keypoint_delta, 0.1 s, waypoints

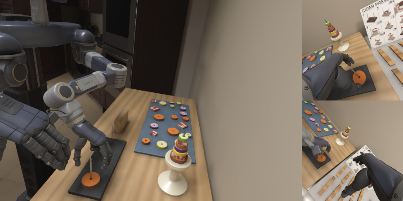R -199 269 269, 0 100 1, 98 0 18, 96, tips 15 -12 123, 21 106 124, 4 106 125, -13 107 122, -28 104 102. L -139 447 438, 0 97 -25, -100 0 0, 67, tips 14 -6 125, 24 -87 125, 6 -88 125, -10 -41 61, -21 -39 55. Base. Camera 542, 5 42 91, 99 -12 0

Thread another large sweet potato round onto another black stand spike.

R500500500500500500500500500 L505451508496499500505500500t500500500i500500500m500499500r500501504l500500502 B500500500
